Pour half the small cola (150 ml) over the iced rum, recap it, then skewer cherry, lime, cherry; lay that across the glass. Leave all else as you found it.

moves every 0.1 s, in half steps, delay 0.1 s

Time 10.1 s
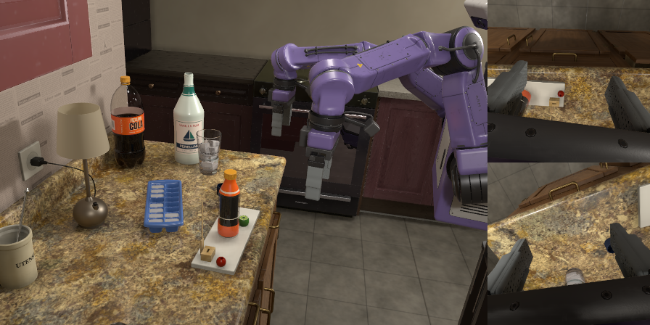C525 R534622581500600500468500405094e617568597 L546607459500600500468500405094e618541501

hold
R504502503
R513512511497502495500
R529528525493506488500e503500539
R551548539490508478500e504506566
R573562547487510473500e513508595
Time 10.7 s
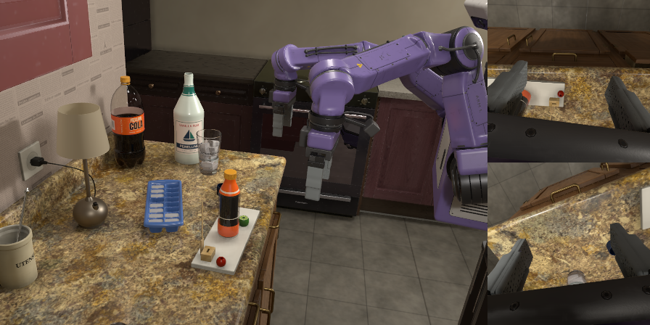C525 R536623583502600499467500406094e617567599 L546607459500600500468500405094e618541501

R592566548484508470500e522512616
R605560543482506471500e533518628
R609546534482502476500e541524630
R606530527486500483500e549530624
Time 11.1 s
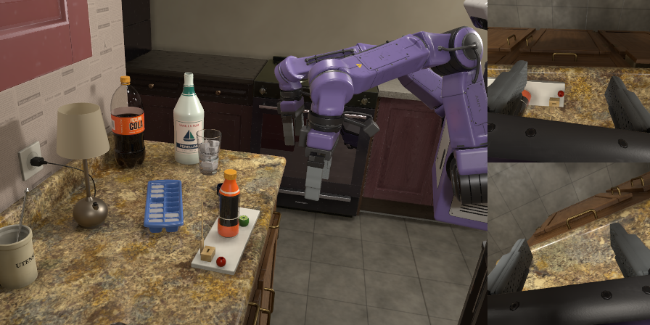C525 R549634590517598490462498408094e620569616 L546607459500600500468500405094e618541500

R594516522488498491500e550530609
R576506518e548528588
R554500512495498498500e536522562
R533498507497498499500e522516536
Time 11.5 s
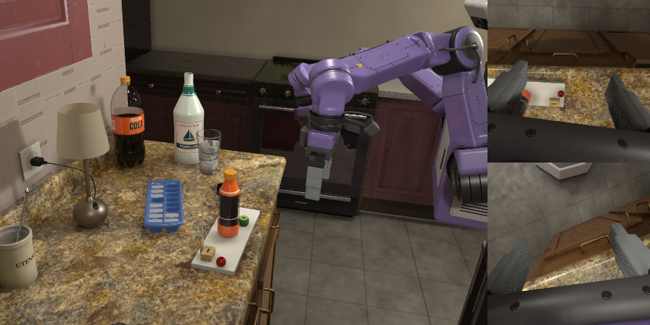C525 R566638595524596483462493408094e630574637 L546607459500600500468500405094e618541500

hold
R504500500
hold
hold
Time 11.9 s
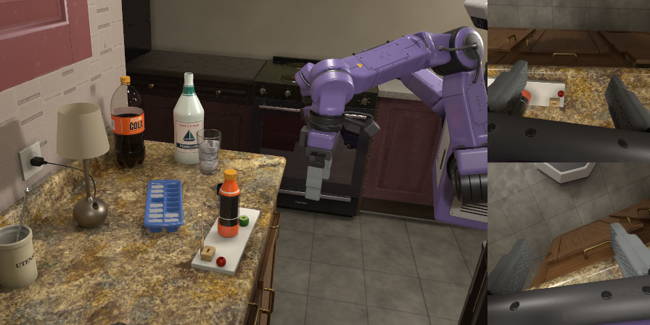C525 R569637595525595483463493407094e631575639 L546607459500600500468500405094e618541500

hold
hold
B500500507
B500500521
L501500497 B500500539
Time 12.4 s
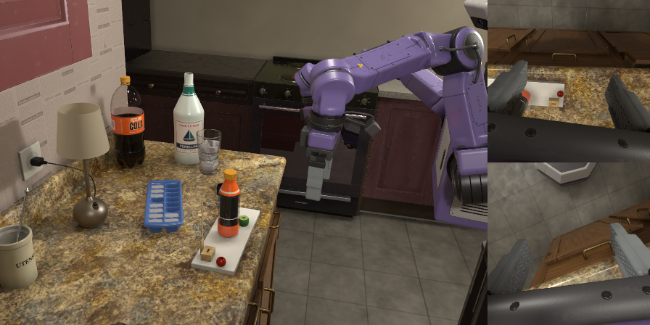C525 R568638594525595483464493407094e631575639 L547607458500600500469500405094e618541500

B500500554
R499498494 B500500565
L502500495 B500500572
L504500498 B500500575
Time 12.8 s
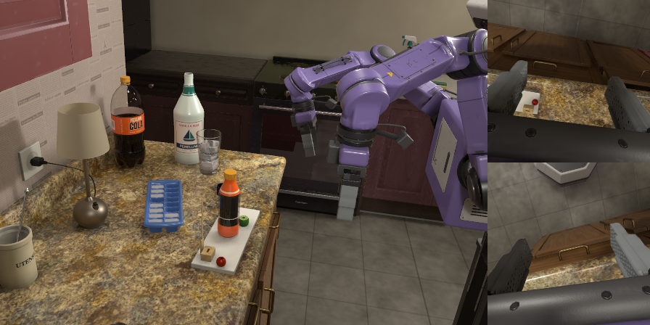C525 R558637574528595488481493402094e611575629 L562607435500600500487500401094e625541490

R500500500 B500500574
B500500568
B500500559
B500500546
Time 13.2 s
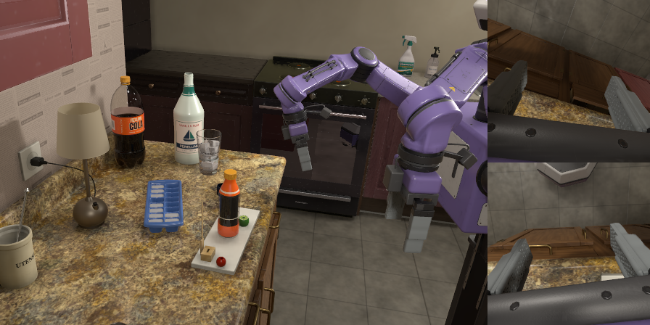C525 R552637552530595493499493400094e596575617 L580607417500600500504500400094e632541483

B500500530
R500500504 L497498504 B501500513
R501500506 L496498505 B509500502
B523500498
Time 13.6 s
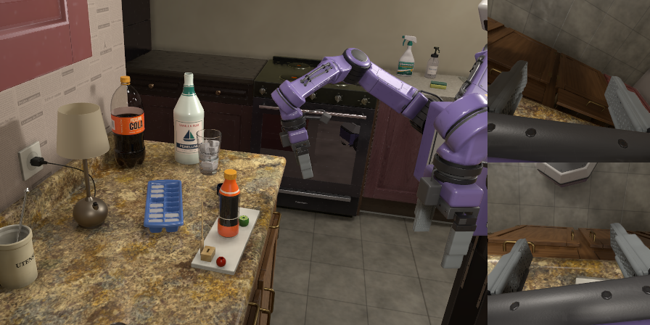C525 R551637543530595495506493400094e588575609 L589607410499600500512500401094e636541479

B539500498
L486506499 B551500499
B558500500
B559500500
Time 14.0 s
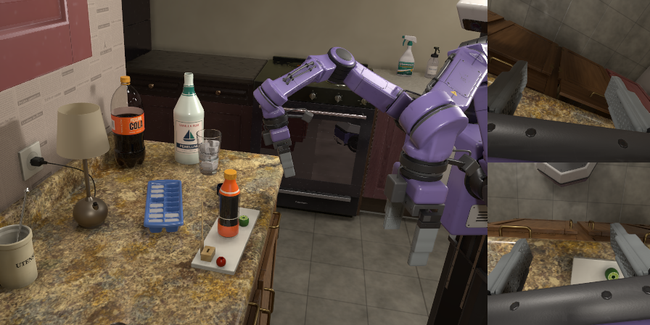C525 R535637542530595495506493400094e575575609 L572607409499600500511500401094e623541478

B554500500
B543500500
B529500500
hold
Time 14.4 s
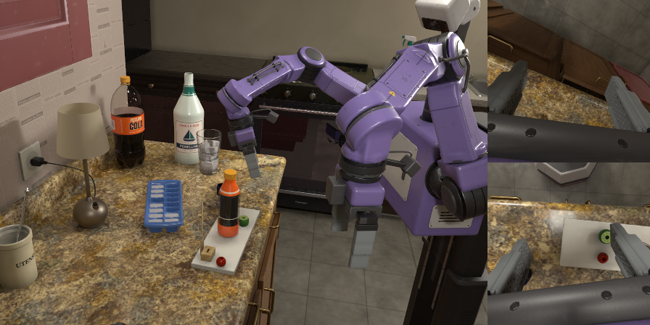C525 R514638540530595495506493400094e554575606 L550608407500600500511500401094e601541475

hold
hold
hold
hold
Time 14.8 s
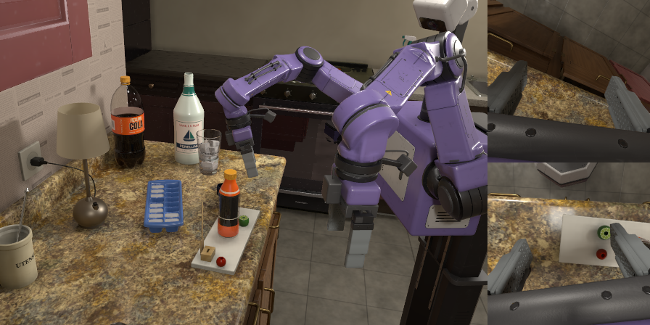C525 R514637540530595495506493400094e551575606 L551607407500600500511500401094e598541475

hold
hold
hold
hold
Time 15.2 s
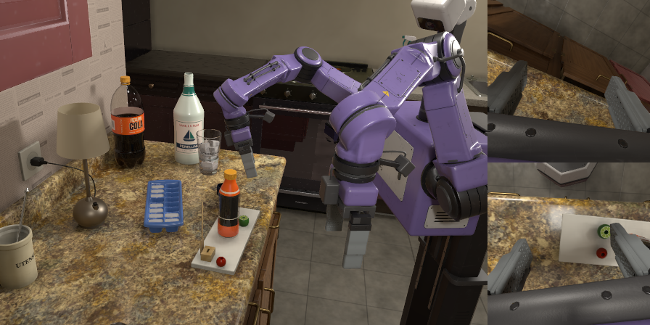C525 R513638540530595495506493400094e551575606 L549608407500600500511500401094e598541475

hold
hold
R499502498496504500500 L497500506501506497500
R500504487478524501500 L488500545505540488500
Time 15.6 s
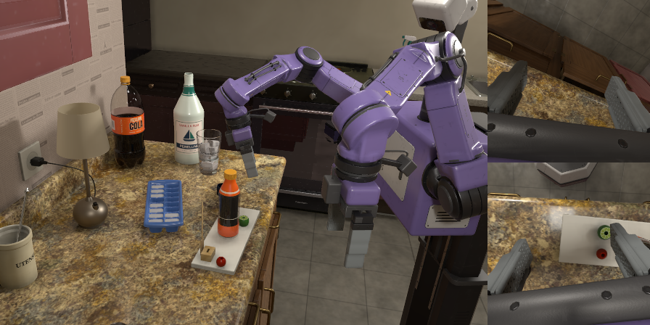C525 R513638540530595495506493400094e551575606 L550607407500600500511500401094e598541475

R501506477454546500500 L480500588510578476500
R499506469436564500500 L470500625516610471500e503502519
R496506468427572499500 L465498642520626469500e510498506
R493504465426576497500 L461498646524632473500e515492494
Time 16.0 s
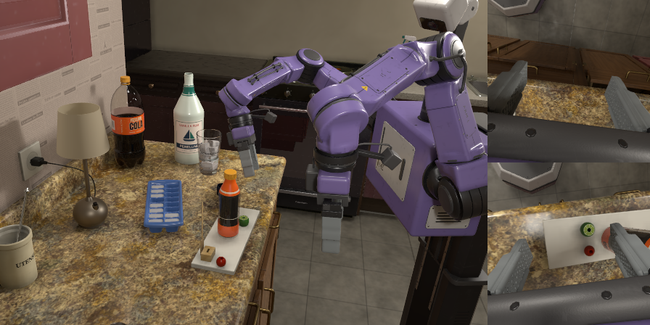C525 R513639536525591466482470406094e553578615 L547608420512599503470507405094e599541477

R492502464425576495500 L461498642527634479500e520488473
R493500463425576495500 L460498640528634485500e518486465
R493500465424576494500 L459498638529634491500e509492470
R492500468424576489500 L456498642529636495500e501496481
